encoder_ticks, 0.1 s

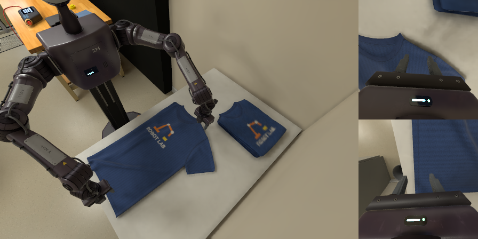R joints 97 33 -123 59 -65 22 118, 608 -318 69, 0 4 -100, 0 100 4, 59. L joints 95 25 -127 48 -66 26 27, 635 309 72, 0 0 -100, 100 0 0, 49. Torso joints 729. Base. Camera 933 -138 942, -40 36 -84, 66 75 0
3150,2427,643,2716,1304,2295,3396,59,3134,2330,608,2589,1293,2343,2350,49,729,0,0,2048

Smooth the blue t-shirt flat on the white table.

3119,2417,646,2689,1323,2296,3391,59,3104,2317,606,2560,1314,2342,2348,49,729,0,0,2048
